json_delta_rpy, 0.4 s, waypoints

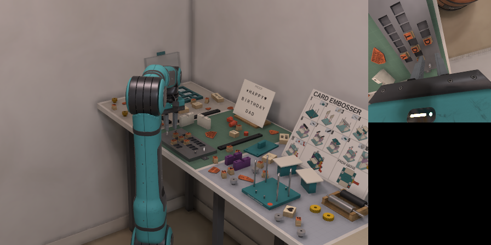R 492 223 881, 0 0 -100, -89 45 0, 27. Camera -1311 -1061 1904, 75 51 -41, 56 -83 0

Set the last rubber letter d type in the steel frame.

{"arm": {"position": {"x": 59.9, "y": 114.4, "z": 10.5}, "rotation": {"roll": -0.1, "pitch": 0.0, "yaw": -28.9}}}
